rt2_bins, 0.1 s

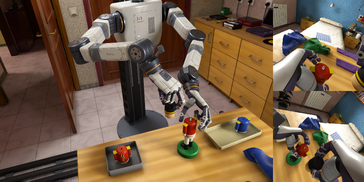R 698 -283 254, 0 0 -100, 92 39 0, 33, tips 16 23 124, 24 71 125, 6 72 124, -10 43 56, -22 42 50. L 741 -210 154, 25 -75 -62, -95 -32 0, 66, tips 15 -6 124, 24 -88 126, 6 -87 125, -10 -40 66, -21 -39 59. Base. Camera 1168 -683 697, -74 41 -53, 52 85 -7

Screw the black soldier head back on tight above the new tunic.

0 128 128 128 128 128 128 208 128 128 128 128 128 128 128 128 128 128 128 128 128 128 128 128 128 128 128 128 128 113 128 123 128 128 132 128 128 133 128 128 128 128 128 128 128 128 128 128
